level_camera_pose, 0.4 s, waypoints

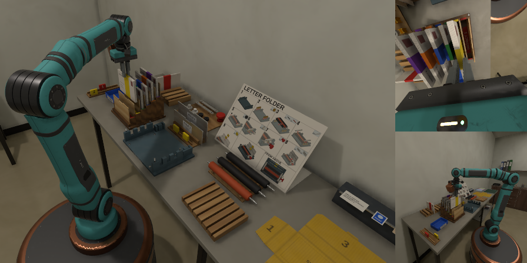R -309 555 1182, 0 100 0, -78 0 -63, 10. Camera 802, 4 59 80, 100 -6 0
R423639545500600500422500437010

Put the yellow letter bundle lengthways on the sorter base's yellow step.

R423652546500600500422500437000
